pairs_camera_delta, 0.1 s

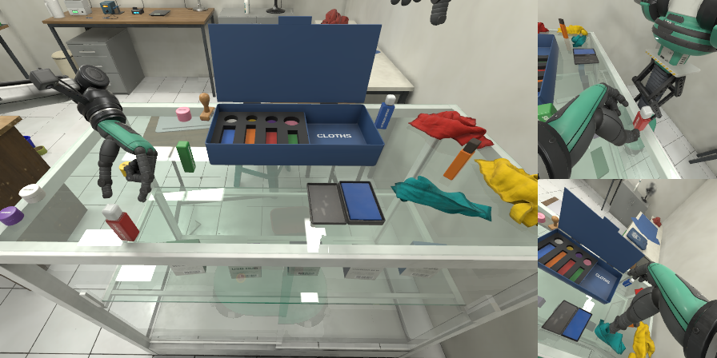R 198 -235 324, 0 70 71, 0 -71 70, 96, tips 15 -12 123, 21 106 124, 4 106 125, -13 107 122, -28 104 102. L -262 25 444, -9 100 0, -99 -9 10, 34, tips 15 -13 124, 15 -80 125, 6 -44 75, -10 -41 66, -22 -39 60. Base. Head 0 44. Camera 414, 0 -70 -71

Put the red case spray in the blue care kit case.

L: position x=-1 y=+2 z=+0 grip=+1 thumb thumb_x=+0 thumb_y=+0 thumb_z=+0 index index_x=+0 index_y=+0 index_z=+0 middle middle_x=+0 middle_y=+0 middle_z=+0 ring ring_x=+0 ring_y=+0 ring_z=+0 little little_x=+0 little_y=+0 little_z=-1 | base forward=+0 left=+0 turn_left=+0.0
